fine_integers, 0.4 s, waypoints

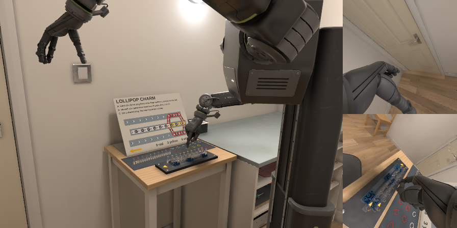R 207 -396 77, -7 -14 -99, 76 63 -15, 0, tips 27 66 79, 25 92 102, 5 34 54, -8 32 49, -18 32 46. L 568 71 461, 0 0 -100, -100 0 0, 81, tips 13 10 103, 18 -89 104, 3 -89 105, -11 -90 102, -24 -88 86. Base. Camera 238 682 466, 7 -97 -23, -100 -8 1
20654,-39646,7673,-13277,-28319,2510,0,2729,6608,7932,2462,9220,10223,461,3385,5395,-787,3175,4938,-1808,3174,4614,56829,7076,46073,22215,-22209,-45,8060,1263,1031,10331,1774,-8900,10427,334,-8950,10525,-1055,-9011,10209,-2364,-8787,8574,0,0,0

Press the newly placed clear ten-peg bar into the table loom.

21288,-38134,8079,-13779,-29862,3794,0,2728,6602,7930,2458,9217,10226,462,3386,5385,-789,3181,4923,-1825,3172,4662,56837,7070,46066,22221,-22211,-19,8060,1263,1031,10331,1774,-8900,10427,334,-8950,10525,-1054,-9011,10209,-2364,-8787,8574,3,3,3
